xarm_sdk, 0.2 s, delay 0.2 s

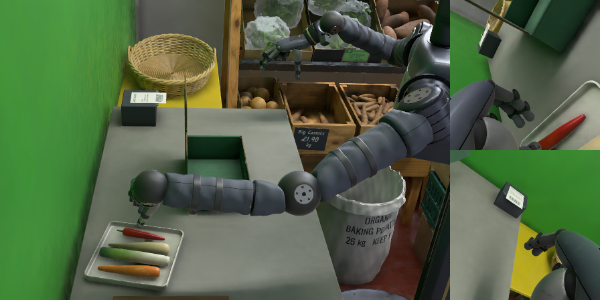R 490 -302 181, 20 4 -98, 96 20 21, 96, tips 15 -12 123, 23 106 124, 6 107 126, -10 40 66, -21 39 60. L 662 416 70, 35 -4 -94, -16 98 -10, 26, tips 15 -27 124, 24 -67 125, 6 -67 125, -10 -40 66, -22 -39 60. Base. Camera 195 1449 954, 22 -82 -52, -96 -29 5
right.set_servo_cartesian([490.4, -301.5, 181.4, 168.0, 0.1, 101.7])
right.set_gripper_position(850)
right.move_thumb(15.3, -12.5, 122.9)
right.move_index(23.5, 106.0, 123.8)
right.move_middle(6.0, 106.6, 125.6)
right.move_ring(-9.8, 40.4, 66.5)
right.move_little(-20.9, 38.8, 60.1)
left.set_servo_cartesian([661.6, 415.5, 69.9, -173.8, 19.5, -168.8])
left.set_gripper_position(227)
left.move_thumb(15.1, -26.7, 124.1)
left.move_index(23.6, -67.3, 125.0)
left.move_middle(5.9, -67.4, 124.8)
left.move_ring(-9.8, -39.9, 66.1)
left.move_little(-21.6, -38.8, 59.8)
base.move(0.0, 0.0, 0.0)

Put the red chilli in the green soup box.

right.set_servo_cartesian([490.4, -301.5, 181.5, 168.0, 0.1, 101.7])
right.move_thumb(15.6, -11.8, 122.5)
right.move_index(23.5, 106.2, 123.8)
right.move_middle(6.1, 106.0, 125.4)
right.move_ring(-9.8, 40.1, 66.4)
right.move_little(-20.7, 38.8, 60.1)
left.set_servo_cartesian([661.8, 416.0, 67.6, -173.5, 19.9, -168.7])
left.set_gripper_position(231)
left.move_thumb(15.4, -26.3, 124.1)
left.move_index(23.6, -67.6, 125.0)
left.move_middle(5.9, -67.0, 124.2)
left.move_ring(-9.9, -39.9, 66.2)
left.move_little(-21.3, -38.7, 59.1)
